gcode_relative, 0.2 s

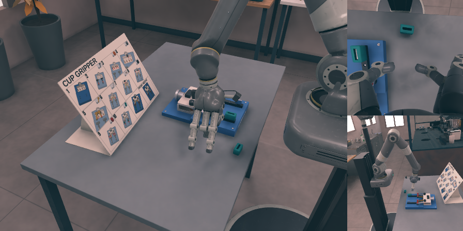R 388 33 64, -20 4 -98, 3 100 3, 48, tips 0 -37 158, 30 122 159, 0 35 160, -30 124 157. Base. Camera 183 821 750, 33 -72 -61, -91 -42 0

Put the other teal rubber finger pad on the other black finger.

G91 G1 X1.0 Y6.0 Z-6.6 A0.1 B0.3 C-2.9 S48.2
